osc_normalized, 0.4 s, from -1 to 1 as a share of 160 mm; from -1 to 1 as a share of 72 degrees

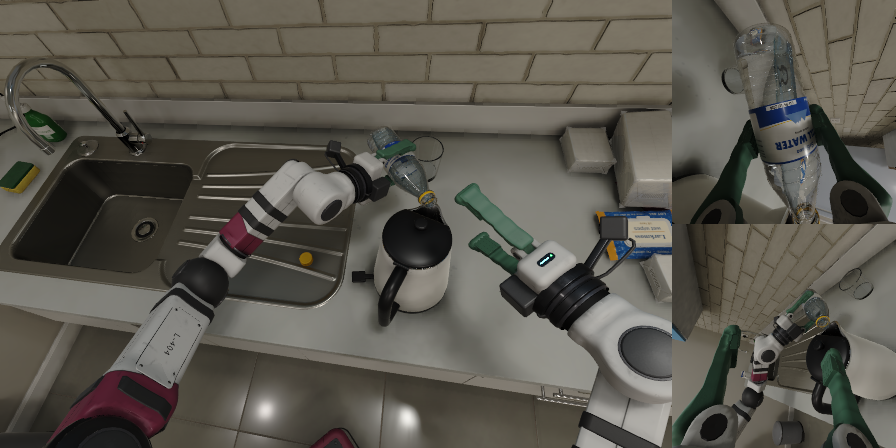R 576 196 336, 11 97 -23, 21 -25 -95, 100. L 648 417 199, 92 10 -37, 37 6 93, 58. Camera 332 88 741, 21 47 -86, 81 -58 -12

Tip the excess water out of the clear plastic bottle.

[0.000, 0.000, 0.000, 0.000, 0.000, 0.000, -1.00, 0.000, 0.004, 0.023, 0.028, -0.007, 0.000, -0.12]
